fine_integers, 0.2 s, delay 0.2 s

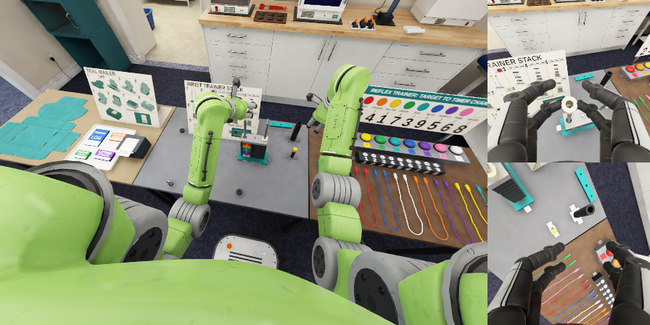R 634 -193 275, 26 0 -96, 84 -49 23, 63, tips 18 -13 146, 18 66 147, -18 66 147, -18 -13 147. L 606 109 352, 80 -21 -57, -26 -97 0, 39, tips 18 27 147, 18 -28 147, -18 -17 145, -18 20 146. Base. Camera 99 13 796, 49 10 -87, 19 -98 0
63405,-19275,27477,25760,15140,3488,6296,1837,-1311,14647,1842,6585,14676,-1842,6590,14658,-1842,-1297,14671,60608,10884,35151,26583,-3490,13949,3908,1838,2738,14674,1842,-2771,14665,-1842,-1692,14514,-1842,1989,14637,0,0,0

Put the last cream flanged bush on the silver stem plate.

63417,-19288,27473,25758,15138,3483,6274,1837,-1311,14651,1842,6558,14684,-1842,6583,14664,-1842,-1291,14675,60696,10555,34430,26565,-3452,13881,3925,1838,2744,14685,1842,-2780,14671,-1842,-324,13975,-1842,511,14095,-10,8,3
